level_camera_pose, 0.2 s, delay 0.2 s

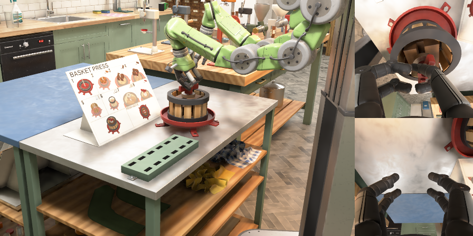R 102 415 1841, -23 96 15, -54 1 -84, 56, tips 18 -36 147, 18 36 146, -18 36 146, -18 -36 146. L 58 455 1549, 24 95 19, -68 2 74, 0, tips -1 0 146, 18 -12 109, -18 -11 108, -18 11 108. Base. Camera 630, 1 36 93, 100 -2 0
R526604710477596515446501416056t500500500i500500500m500500500r500500500 L514614637524595519432502574000t500500500i500500500m500500500r500500500 B500500500

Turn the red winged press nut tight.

R525604711477596515446501416056i500501500 L507614650524595519433502574000t501501500
